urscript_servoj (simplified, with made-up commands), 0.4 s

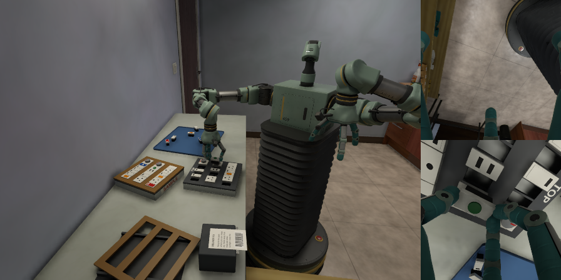R joints 89 46 -88 110 -126 110 -92, 471 -223 91, 0 1 -100, 50 -87 -1, 28, tips 0 -48 148, 6 7 145, -6 7 145. L joints 117 58 -82 121 -114 139 -74, 356 279 295, 0 0 -100, 0 -100 0, 142, tips 0 82 147, 71 -41 147, -71 -41 147. Torso joints 324. Base. Camera 1161 496 658, -62 -65 -43, -72 70 -1
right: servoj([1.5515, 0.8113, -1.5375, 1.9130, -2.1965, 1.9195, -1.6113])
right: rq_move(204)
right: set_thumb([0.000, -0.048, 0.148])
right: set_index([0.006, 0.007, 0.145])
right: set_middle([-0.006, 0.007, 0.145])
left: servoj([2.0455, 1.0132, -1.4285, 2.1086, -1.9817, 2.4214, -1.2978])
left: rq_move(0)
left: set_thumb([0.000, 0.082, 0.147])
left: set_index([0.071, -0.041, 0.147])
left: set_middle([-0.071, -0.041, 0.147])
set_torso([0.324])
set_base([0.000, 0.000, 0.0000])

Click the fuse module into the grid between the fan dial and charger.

right: servoj([1.5515, 0.7622, -1.5380, 1.8751, -2.1966, 1.9118, -1.6129])
right: rq_move(230)
right: set_thumb([0.000, -0.027, 0.144])
right: set_index([-0.005, -0.005, 0.136])
right: set_middle([0.005, -0.005, 0.136])
left: servoj([2.0454, 1.0142, -1.4276, 2.1093, -1.9808, 2.4212, -1.2973])
set_base([0.000, 0.000, 0.0001])
